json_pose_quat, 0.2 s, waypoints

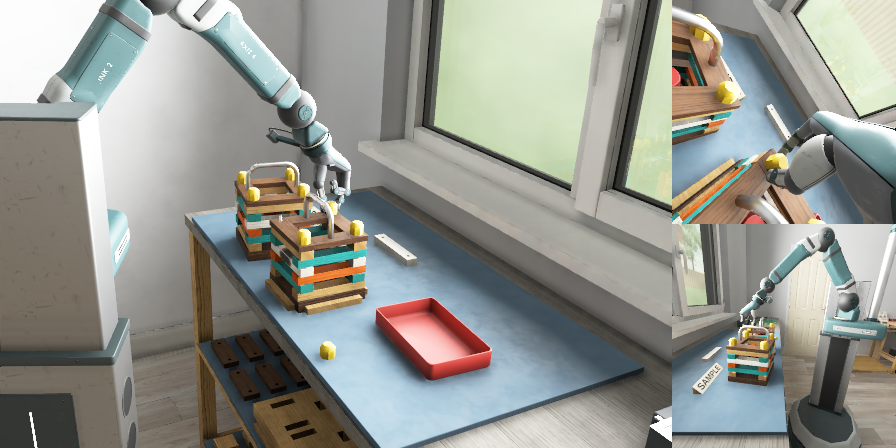R 325 -486 175, -16 1 -99, 61 -78 -11, 11, tips 16 28 124, 16 63 124, 7 44 69. Base. Camera -1079 -396 714, 92 -7 -38, -6 -100 3
{"arm": {"position": [0.325, -0.486, 0.175], "rotation": [0.033, -0.941, -0.328, 0.072], "gripper": 0.011, "thumb": [0.016, 0.028, 0.124], "index": [0.016, 0.063, 0.124], "middle": [0.007, 0.044, 0.069]}, "base": [0.000, 0.000, 0.000]}

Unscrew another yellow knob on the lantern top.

{"arm": {"position": [0.326, -0.486, 0.176], "rotation": [-0.005, -0.893, -0.428, 0.138], "gripper": 0.010, "thumb": [0.015, 0.026, 0.124], "index": [0.015, 0.065, 0.124], "middle": [0.007, 0.044, 0.071]}}
